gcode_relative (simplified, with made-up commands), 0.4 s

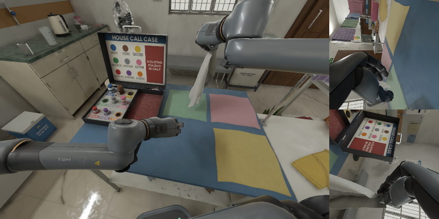R 599 -292 347, 60 -56 -57, 72 69 8, 0, tips 15 36 124, 24 48 124, 6 47 125, -14 43 56. L 418 -93 114, 68 -25 -68, 25 96 -11, 34, tips 16 -22 124, 26 -72 124, 6 -72 124, -13 -40 66. Base. Head -11 46. Camera 129 -16 521, 68 -14 -72, -20 -98 0

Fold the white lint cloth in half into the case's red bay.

T1 G91 G1 X5.5 Y-4.9 Z0.4 A-6.9 B-1.3 C4.0 S0.0
